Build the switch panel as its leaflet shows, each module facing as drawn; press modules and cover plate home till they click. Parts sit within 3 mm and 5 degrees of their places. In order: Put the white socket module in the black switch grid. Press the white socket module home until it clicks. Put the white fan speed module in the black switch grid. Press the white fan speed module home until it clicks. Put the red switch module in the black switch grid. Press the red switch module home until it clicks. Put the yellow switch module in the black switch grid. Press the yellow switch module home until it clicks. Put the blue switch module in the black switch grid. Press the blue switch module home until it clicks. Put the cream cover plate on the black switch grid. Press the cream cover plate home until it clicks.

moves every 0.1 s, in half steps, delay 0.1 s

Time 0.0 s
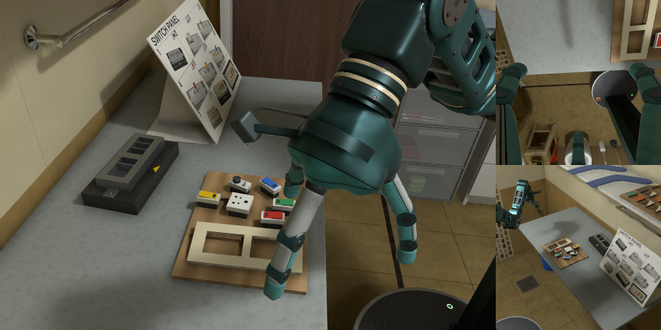C536 R520579325497600500566502575148t500416653i573542653m427542653e581555371

hold
R508502501498496501500t500506500i495497500m505497500
R523506499495488507500t500512500i490494500m510494500
R544512496492476512500t500511500i490494500m510494500
R568516493486464517500t500508500i491495500m509495500
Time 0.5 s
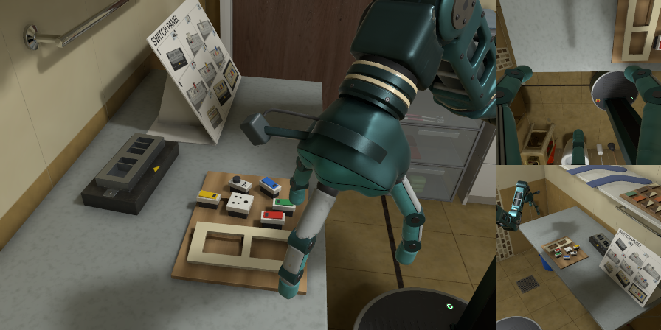C536 R523580325493600497561506579133t500425653i565537653m435537653e582557372

R587520493483454523500t500506500i491495500m509495500
R597524493481450527500t500505500i491495500m509495500
R600526493480448528500t500506500i491495500m509495500
R601526491481448527500t500507500i491495500m509495500
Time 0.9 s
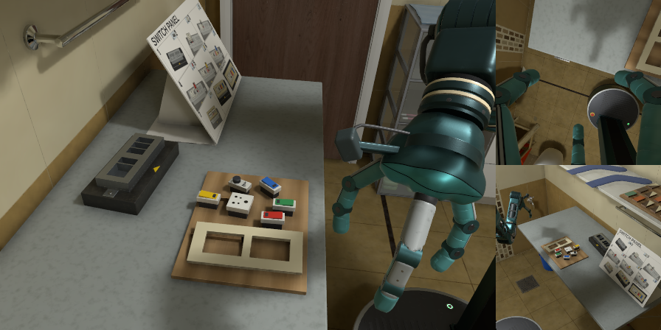C536 R541584322479596481530525592111t500433653i554531653m446531653e598568382

R603526493481450527500t500508500i490494500m510494500
R604526492481450530500t500508500i490494500m510494500
R605526493479450531500t500508500i490494500m510494500
R607526492479450531500t500508500i491495500m509495500
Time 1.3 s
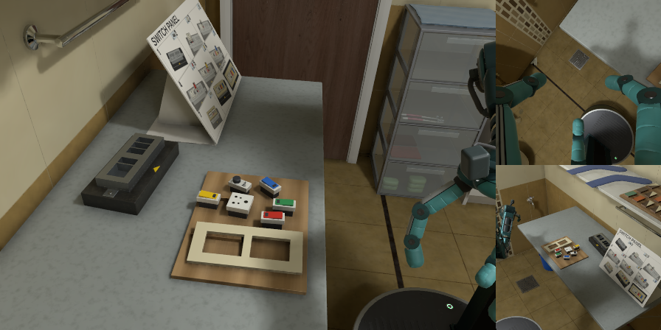C536 R562589320470587460489539591086t500443653i542524653m458524653e618576397

R605526493481452530500t500508500i495497500m505497500
R603526493482456529500t500510500i497498500m503498500
R584522493484464524500t500501499i497498499m503498499
R560516496489474518500t500511497i484491495m516491495
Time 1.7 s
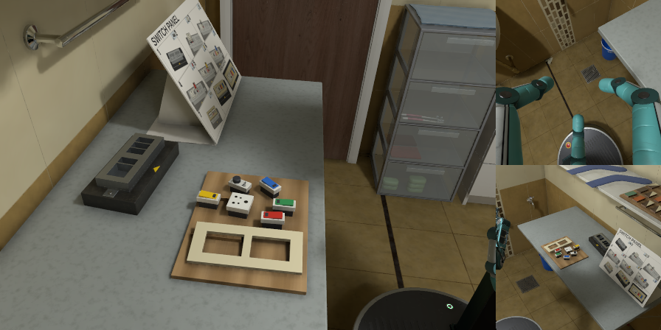C536 R584594318469573439453544576069t500454653i536521653m464521653e634576412

R531508496492484509500t500503500i500500499m500500499
R511504498t500504501i504502501m496502501
hold
hold
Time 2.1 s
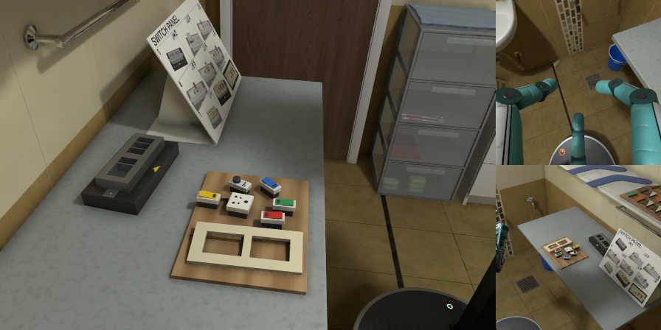C536 R590595317471568433443544569061t500459653i533519652m467519652e638575417

R500500500 B501500499
B506500493
B516500483
B528499470
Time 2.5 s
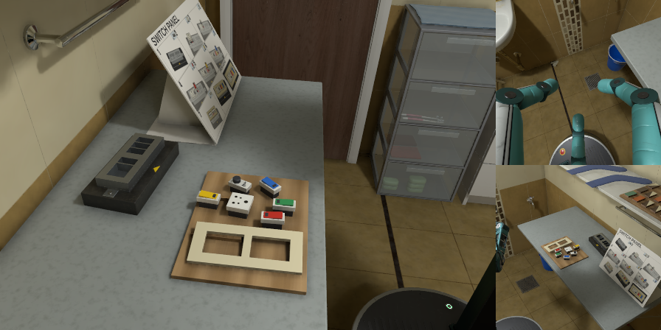C536 R588595318470569434443543570063t500460653i534520652m466520652e638575417

B539499458
R489502502 B549498448
B557497440
B563496432
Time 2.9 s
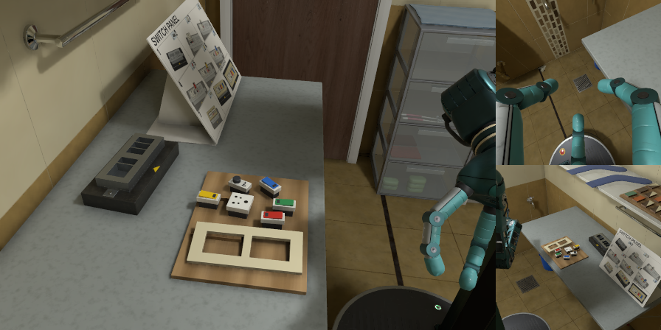C536 R560595328462569438453543577063t500460653i534520652m466520652e625575420

B567495428
B570495426
R498500504 B571495426
B569495428
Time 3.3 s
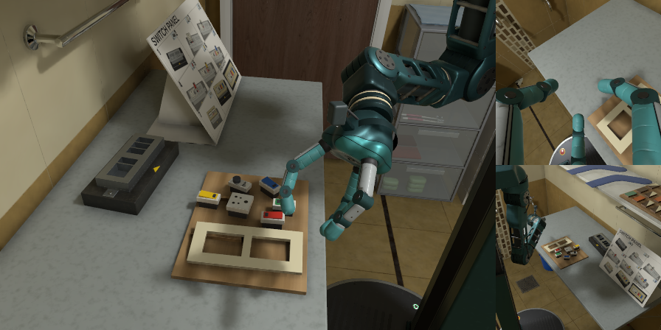C536 R519595352450569447470544585063t500460653i534520652m466520652e602575428

B565496431
B560496437
B553497444
R506498498 B545497452
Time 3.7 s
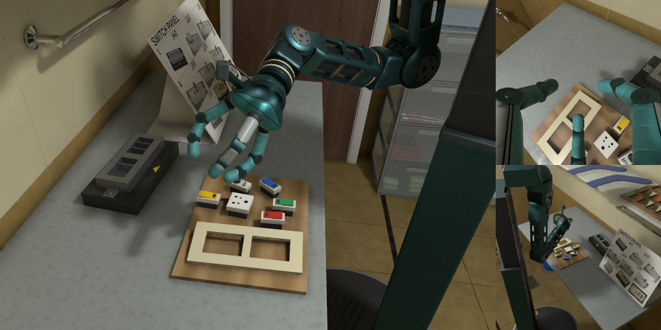C536 R482595386440569459489544589063t500460653i534520652m466520652e577575444

B535498464
B524499476
R505498496 B513499489
R505498493
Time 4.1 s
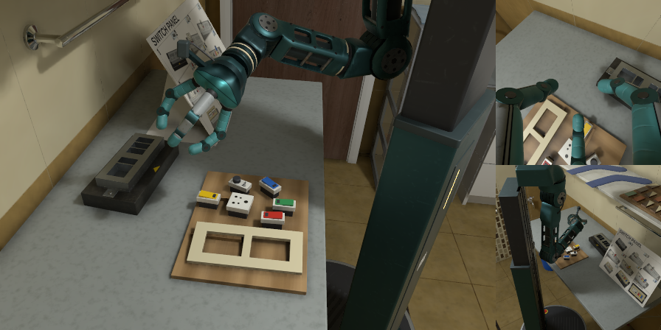C536 R470595401437569463496544590063t500460653i534520652m466520652e569575451

hold
hold
hold
hold
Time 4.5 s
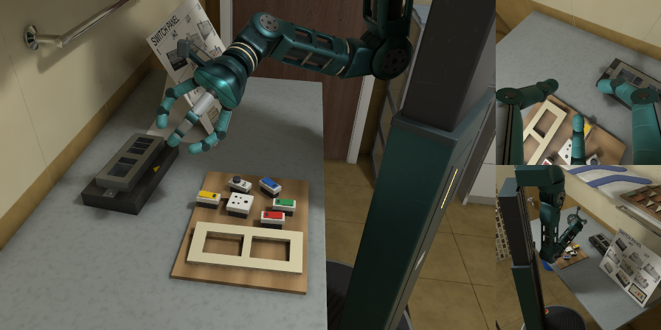C536 R471595400437569464496544590063t500460653i534520652m466520652e569575451

R508508503503496495500t500504500i497498500m503498500 B500500500
R523518502511492488500t500506500i496498500m504498500
R541534499518486479500i496498500m504498500
R556546497528482471500t500510498i488493497m512493497
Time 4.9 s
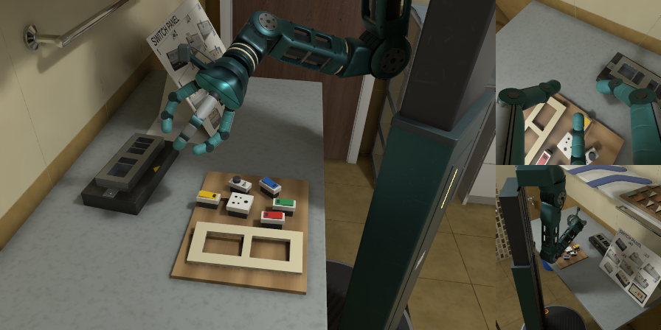C536 R474598400442574465495540592056t500464653i532518652m468518652e569575451

R564554500531478465500t500501500i499499500m501499500
R566556503532478461500
R568558502534478460500
R567556500534478463500
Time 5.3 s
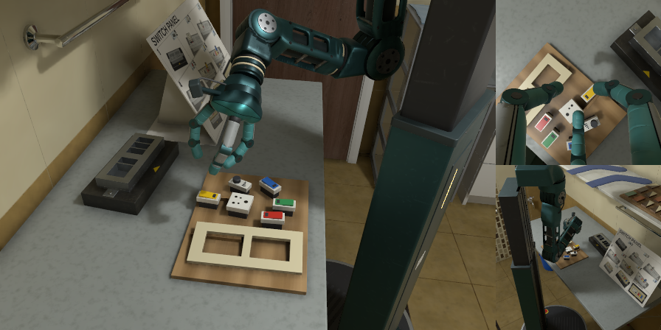C536 R488609401468592476488521597050t500467653i529516652m471516652e566576451

R565556499532478464500
R561550500531480465500
R545538500523484472500
R530524501515490481500
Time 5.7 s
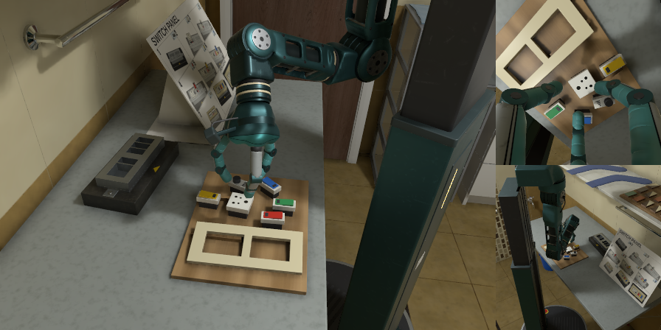C536 R501621401494600495476503597052t500466653i530517652m470517652e559577451

R513512499
R506504500502498496500
hold
hold
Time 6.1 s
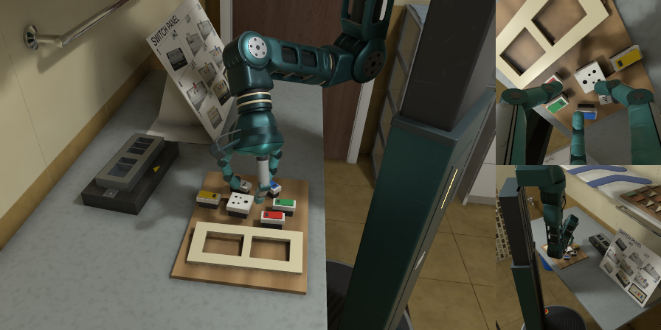C536 R504623401500600500473500596052t500466653i530517652m470517652e557577449

Rt500511500i511506500m509495500
Rt500516503i521512501m510494503
Rt500516501i521512500m510494502
Rt500516499m511494501
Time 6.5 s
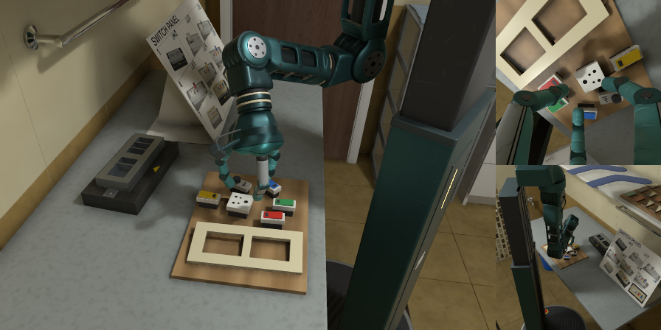C536 R504623401500600500473500596049t500478655i544525653m478513654e557577449

Rm514492498
hold
Rt500502499
hold
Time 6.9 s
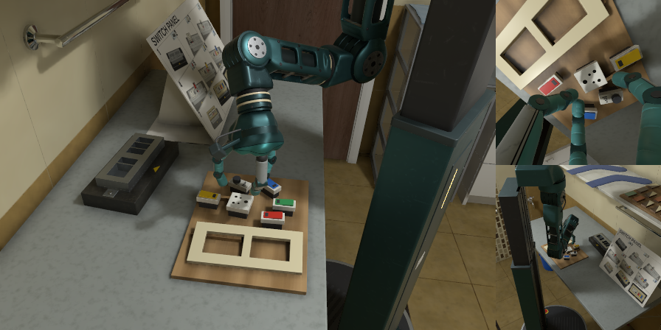C536 R504623401500600500473500596036t500491653i552530652m491505653e557577449

hold
R502510499
R503520497501502502500
R503532497
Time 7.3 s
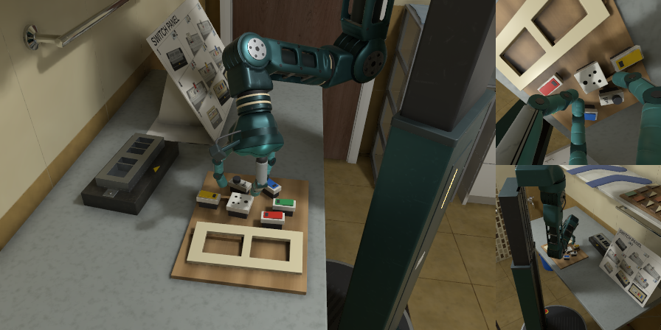C536 R504624401500600500473500596036t500491652i552530652m492505653e557577449

R500540500
R500538500
R500530500
R500518500
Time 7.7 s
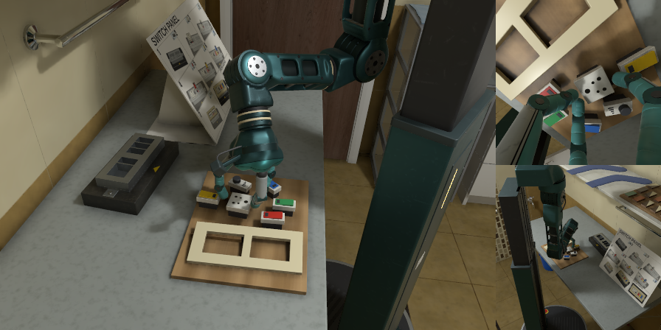C536 R505632401500600500474500597036t500491652i552530652m492505653e558577450

R500510500
R500504500
hold
hold
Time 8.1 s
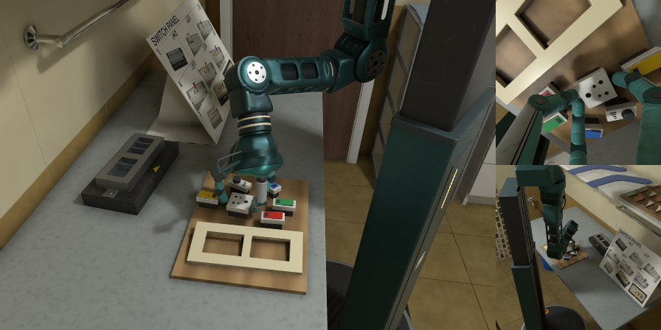C536 R505634401500600500474500597036t500491652i552530652m492505653e558577450

Ri491495500
Ri486492500
hold
Rt500501500i486492499
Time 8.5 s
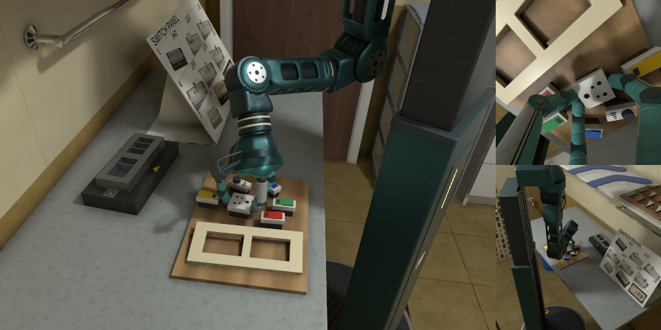C536 R505634401500600500474500597031t500491653i546527653m492505653e558577450

Rt500502500i480488498m502499499
Rt500503500m503498498
Rt500504499m504498497
Rt500505497m505497496
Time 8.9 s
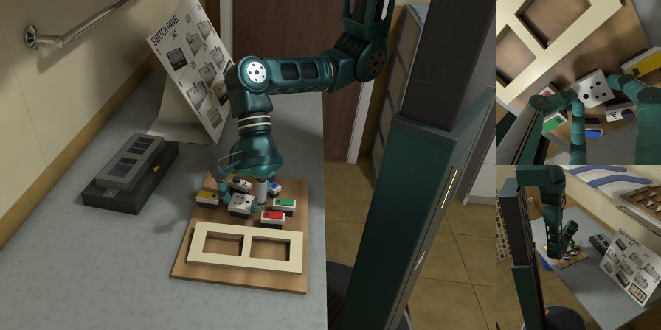C536 R504634401500600500474500597030t500491654i545526653m492505653e558577450

Rt500505496
hold
hold
hold
